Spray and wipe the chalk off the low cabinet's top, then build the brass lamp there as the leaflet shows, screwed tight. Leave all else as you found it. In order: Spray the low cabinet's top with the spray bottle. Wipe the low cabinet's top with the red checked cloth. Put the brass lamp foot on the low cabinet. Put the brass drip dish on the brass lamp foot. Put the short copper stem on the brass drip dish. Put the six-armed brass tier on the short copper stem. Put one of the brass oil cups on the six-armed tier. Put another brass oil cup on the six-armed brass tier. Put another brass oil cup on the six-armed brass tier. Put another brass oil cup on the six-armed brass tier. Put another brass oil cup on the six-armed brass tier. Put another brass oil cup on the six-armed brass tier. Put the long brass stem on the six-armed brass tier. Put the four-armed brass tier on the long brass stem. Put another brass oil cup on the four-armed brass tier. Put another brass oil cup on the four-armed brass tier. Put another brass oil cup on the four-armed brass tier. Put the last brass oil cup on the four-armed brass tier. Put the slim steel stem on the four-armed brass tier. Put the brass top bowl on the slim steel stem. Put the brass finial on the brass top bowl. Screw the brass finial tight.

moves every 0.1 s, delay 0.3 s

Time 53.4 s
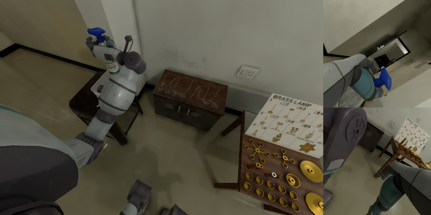C558 R555724181500600500550500587119t521486652i530630654m506630655e513587085 L420593409459497591591501541035t522469653i529401655m505426655e414646286 E530558

L500537500e502504489
L500528500e502502492
L500520500e502502495
L500516500e501501496
L500515499e501501497
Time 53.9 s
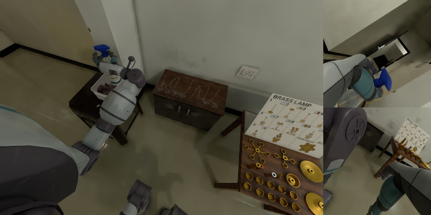C558 R555723181500600500550500587119t521486652i530630654m506630655e513587085 L419613408460494591591502541035t521469653i529401655m505426655e412648277 E530558

L500512499
hold
hold
hold
hold
